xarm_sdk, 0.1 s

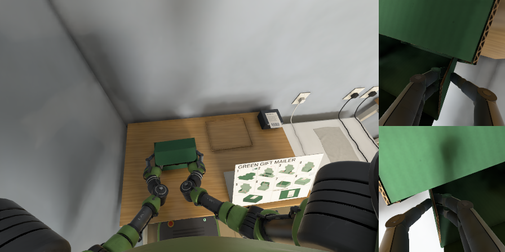R 475 -50 114, 96 18 -20, -13 96 26, 0, tips 0 -26 144, 12 -9 142, -12 -9 141. L 469 125 117, 94 -26 -23, 21 95 -22, 0, tips 0 22 144, 12 6 144, -12 6 143. Base. Camera 98 -6 1023, 51 -5 -86, -10 -99 0
right.set_servo_cartesian([474.7, -50.2, 113.6, 128.4, 70.9, 137.6])
right.set_gripper_position(0)
right.move_thumb(0.0, -25.7, 144.1)
right.move_index(11.5, -9.1, 141.8)
right.move_middle(-11.5, -9.3, 140.8)
left.set_servo_cartesian([469.3, 125.0, 117.1, -135.6, 71.5, -149.6])
left.set_gripper_position(0)
left.move_thumb(0.0, 22.4, 143.5)
left.move_index(11.5, 6.5, 143.8)
left.move_middle(-11.5, 5.7, 143.0)
base.move(0.0, 0.0, 0.0)

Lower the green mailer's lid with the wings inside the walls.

right.set_servo_cartesian([475.3, -50.0, 112.4, 128.2, 70.6, 137.6])
right.move_thumb(0.0, -14.5, 141.4)
right.move_index(11.5, -15.2, 137.2)
right.move_middle(-11.5, -19.3, 134.8)
left.set_servo_cartesian([469.8, 124.7, 116.7, -135.5, 71.2, -149.6])
left.set_gripper_position(13)
left.move_thumb(0.0, 24.5, 143.5)
left.move_index(11.5, 4.5, 143.8)
left.move_middle(-11.5, 3.7, 143.0)
base.move(0.0, 0.1, 0.0)
